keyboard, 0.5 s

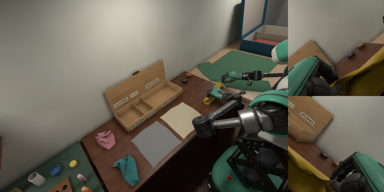R 546 803 992, -46 83 32, -68 -56 47, 0, tips 15 46 122, 21 57 125, 4 56 124, -13 51 122, -27 53 110. L 399 804 849, -26 83 49, 41 55 -72, 0, tips 15 -45 122, 20 -58 125, 4 -55 124, -12 -52 122, -27 -54 109. Base. Camera 1692, -10 65 75, 99 15 0

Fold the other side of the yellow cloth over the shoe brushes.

R> f1 thumb 0 1 -1 L> f1 j1
